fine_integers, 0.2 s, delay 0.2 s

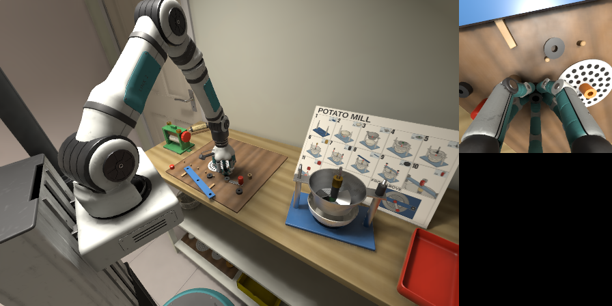R 477 210 1036, 0 0 -100, 90 43 0, 16, tips 0 -15 145, 15 -4 146, 10 13 146, -9 13 146, -15 -5 146. Base. Camera 96 -456 1650, 44 70 -56, 81 -58 -10
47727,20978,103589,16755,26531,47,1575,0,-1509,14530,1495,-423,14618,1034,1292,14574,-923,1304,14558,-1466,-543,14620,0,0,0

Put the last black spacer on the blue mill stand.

48059,19752,106871,16755,26530,49,88,0,-498,13934,-204,-23,13518,-44,-69,13568,56,-63,13603,249,71,13578,1,-1,0
